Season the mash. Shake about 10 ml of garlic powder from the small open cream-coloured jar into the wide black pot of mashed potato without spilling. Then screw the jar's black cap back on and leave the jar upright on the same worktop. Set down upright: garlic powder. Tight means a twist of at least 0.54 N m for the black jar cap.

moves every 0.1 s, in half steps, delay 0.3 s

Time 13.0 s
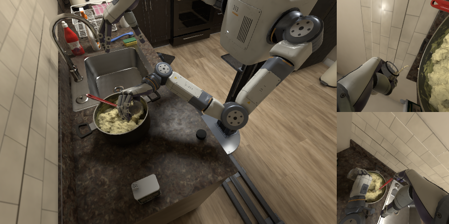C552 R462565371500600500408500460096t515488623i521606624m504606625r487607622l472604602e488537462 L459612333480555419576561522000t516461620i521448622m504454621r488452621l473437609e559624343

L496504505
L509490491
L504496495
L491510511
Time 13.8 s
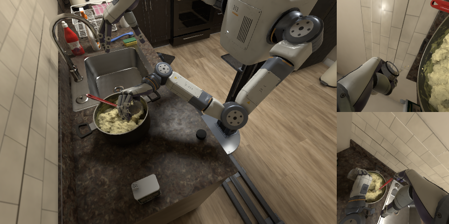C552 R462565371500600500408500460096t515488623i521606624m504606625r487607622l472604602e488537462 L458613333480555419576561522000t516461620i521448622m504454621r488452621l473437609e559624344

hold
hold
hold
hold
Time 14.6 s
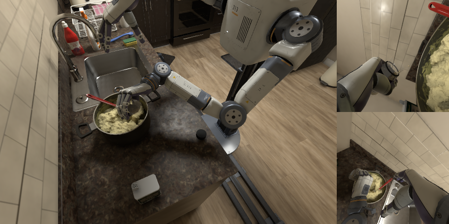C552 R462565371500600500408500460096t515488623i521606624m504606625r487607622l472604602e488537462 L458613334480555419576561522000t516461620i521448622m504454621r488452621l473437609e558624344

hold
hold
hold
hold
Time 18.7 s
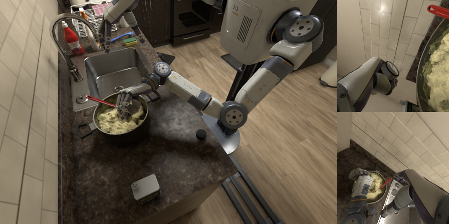C552 R462565371500600500408500460096t515488623i521606624m504606625r487607622l472604602e488537462 L458613333480554418577560521000t516461620i521448622m504454621r488452621l473437609e559624344

hold
hold
hold
hold
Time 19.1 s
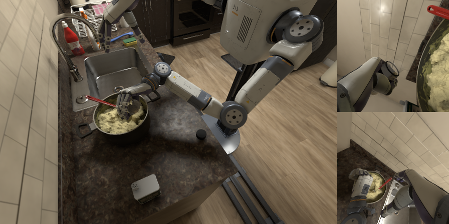C552 R462565371500600500408500460096t515488623i521606624m504606625r487607622l472604602e488537462 L458613333480554418577560521000t516461620i521448622m504454621r488452621l473437609e559624344

L516484483499500497500
L528474471497500497500
L509490489
L484514517
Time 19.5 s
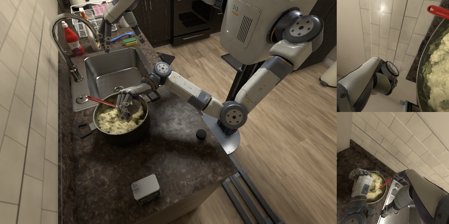C552 R462565372500600500408500460096t515488623i521606624m504606625r487607622l472604602e488537462 L459612333481554418578559521000t516461620i521448622m504454621r488452621l473437609e559624343

L491506509
L515486487e512496479
L508494493
L486514516
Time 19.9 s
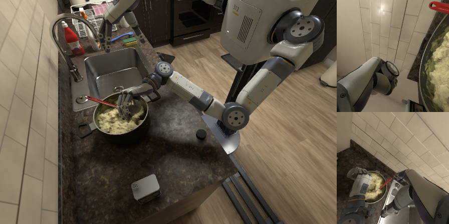C552 R463565371500600500408500460096t515488623i521606624m504606625r487607622l472604602e488537462 L459611332481554418578559521000t516461620i521448622m504454621r488452621l473437609e559624342

L488510512
L504494495
L502496496
L491510511
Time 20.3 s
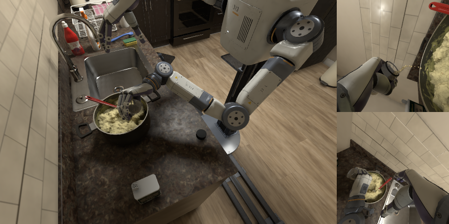C552 R463565371500600500408500460096t515488623i521606624m504606625r487607622l472604602e488537462 L459612332481554418578559521000t516461620i521448622m504454621r488452621l473437609e559623342

L498502504
L511490490
L504496495
L488512512
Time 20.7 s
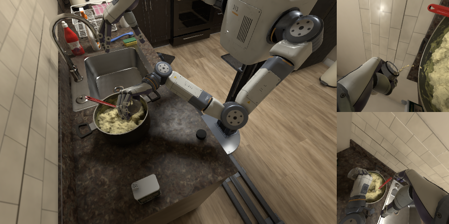C552 R462565371500600500408500460096t515488623i521606624m504606625r487607622l472604602e488537462 L459612333481554418578559521000t516461620i521448622m504454621r488452621l473437609e559624343

L484512517
hold
hold
hold
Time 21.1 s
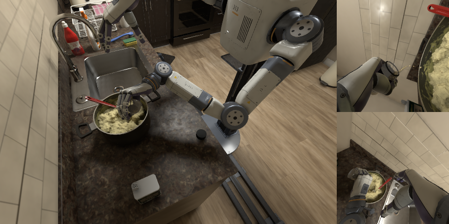C552 R462565371500600500408500460096t515488623i521606624m504606625r487607622l472604602e488537462 L458612333481554418578559521000t516461620i521448622m504454621r488452621l473437609e559624343

hold
hold
hold
L499502502
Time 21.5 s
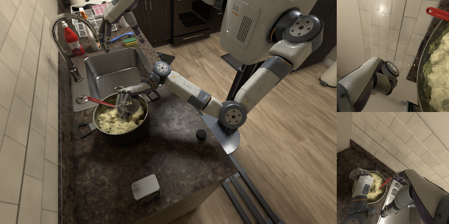C552 R462565371500600500408500460096t515488623i521606624m504606625r487607622l472604602e488537462 L458612334481554418578559521000t516461620i521448622m504454621r488452621l473437609e558624344

hold
hold
hold
hold
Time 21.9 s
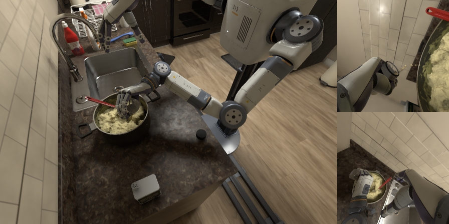C552 R462565371500600500408500460096t515488623i521606624m504606625r487607622l472604602e488537462 L457612334481554418578559521000t516461620i521448622m504454621r488452621l473437609e558624344

hold
hold
hold
hold
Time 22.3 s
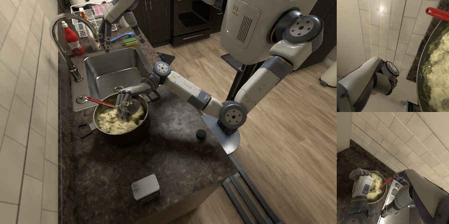C552 R462565371500600500408500460096t515488623i521606624m504606625r487607622l472604602e488537462 L458612334481554418578559521000t516461620i521448622m504454621r488452621l473437609e558624344

hold
hold
hold
hold
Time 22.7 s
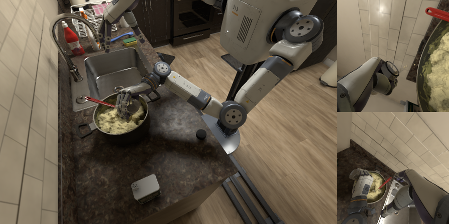C552 R462565371500600500408500460096t515488623i521606624m504606625r487607622l472604602e488537462 L458612334481554418578559521000t516461620i521448622m504454621r488452621l473437609e558624344

hold
hold
hold
hold
